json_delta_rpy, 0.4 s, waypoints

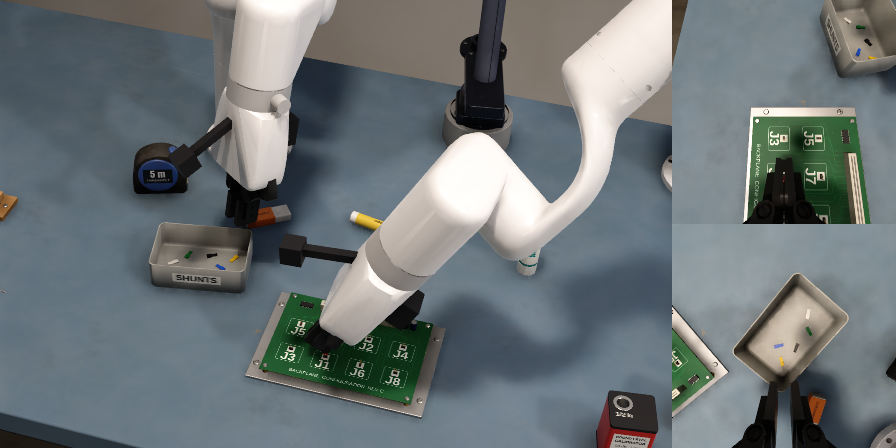R 294 -305 87, 14 -11 -98, -76 -65 -3, 12. L 472 -184 56, -8 -46 -88, -98 18 0, 1. Camera 1351 -144 996, -75 -3 -66, -8 100 4

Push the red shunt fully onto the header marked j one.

{"right": {"position": {"x": 0.2, "y": 0.1, "z": 0.1}}, "left": {"position": {"x": -0.9, "y": 1.1, "z": -7.0}, "rotation": {"roll": 0.1, "pitch": 0.1, "yaw": 0.0}, "grip": 0.00}}
